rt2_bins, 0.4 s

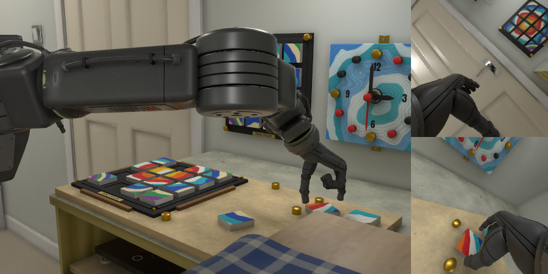R 551 -425 55, 0 -1 -100, 80 -59 0, 39, tips 13 4 105, 12 74 105, 6 36 62, -8 34 55, -18 33 50. L 500 379 130, 71 0 -71, -71 0 -71, 81, tips 13 10 103, 18 -89 104, 3 -90 105, -11 -90 102, -24 -88 86. Base. Camera -187 -801 344, 72 66 -21, 68 -74 -1

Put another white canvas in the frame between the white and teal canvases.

0 129 128 115 128 128 128 132 128 128 128 128 128 128 128 128 128 128 128 128 128 128 128 128 128 128 128 128 128 0 128 128 128 128 128 128 128 128 128 128 128 128 128 128 128 128 128 128
